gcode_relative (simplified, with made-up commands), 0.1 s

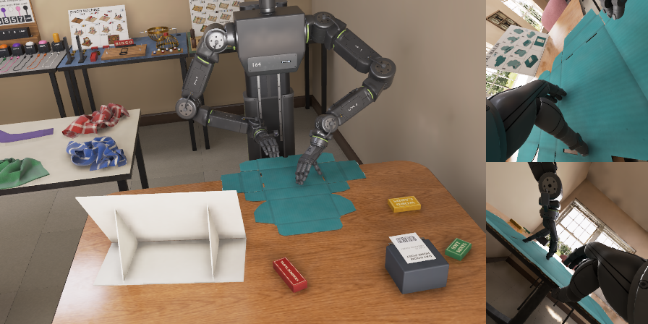R 328 -35 778, 72 15 -68, 67 14 73, 46, tips 14 10 105, 18 68 106, 4 69 105, -10 71 102, -23 72 91. L 474 69 761, 18 7 -98, -48 88 -3, 81, tips 11 12 103, 17 -89 104, 3 -90 104, -11 -90 102, -24 -88 86. Base. Camera 1999 -221 1666, -88 3 -47, 8 99 -8

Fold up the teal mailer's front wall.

T1 G91 G1 X10.0 Y0.0 Z8.5 A-0.8 B3.4 C-0.2 S52.4
T1 M100 (thumb) 0.1 -1.1 0.3
